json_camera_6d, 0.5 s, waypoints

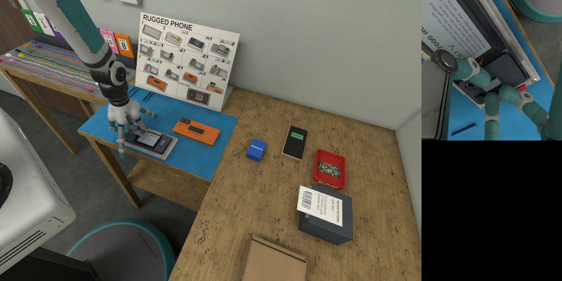R -286 -31 747, -4 62 79, -93 -31 20, 17, tips 0 -16 133, 103 -34 137, 10 14 133, -9 14 133, -103 -33 138. Base. Camera 604, 4 -62 -79
{"arm": {"position": [-0.286, -0.031, 0.747], "rotation": [-0.368, 0.722, -0.586, -0.929, -0.315, 0.196], "gripper": 0.017, "thumb": [0.000, -0.016, 0.133], "index": [0.103, -0.034, 0.137], "middle": [0.010, 0.014, 0.133], "ring": [-0.009, 0.014, 0.133], "little": [-0.103, -0.033, 0.138]}, "base": [0.000, 0.000, 0.000]}

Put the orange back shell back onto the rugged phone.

{"arm": {"position": [-0.285, -0.041, 0.735], "rotation": [-0.369, 0.721, -0.587, -0.928, -0.318, 0.192], "gripper": 0.018, "thumb": [0.000, -0.017, 0.133], "index": [0.112, -0.036, 0.130], "middle": [0.010, 0.014, 0.133], "ring": [-0.010, 0.014, 0.133], "little": [-0.113, -0.036, 0.129]}, "base": [0.001, 0.000, 0.001]}
